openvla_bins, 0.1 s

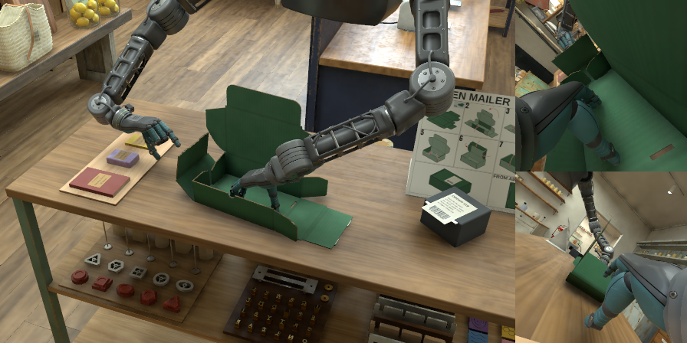R -257 -61 1600, 56 82 16, 67 -33 -67, 58, tips 16 -2 124, 14 100 125, 6 44 75, -10 40 66. L -1 85 1499, -3 80 59, 85 33 -40, 96, tips 15 12 123, 21 -101 126, 4 -98 124, -13 -102 122. Base. Camera 1776, 1 -82 -57

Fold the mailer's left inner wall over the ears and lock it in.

128 128 128 128 128 128 183 128 128 128 128 130 127 128 128 128 128 128 128 128 128 128 128 128 128 246 128 128 128 128 128 128 128 128 128 128 128 128 128 128 128
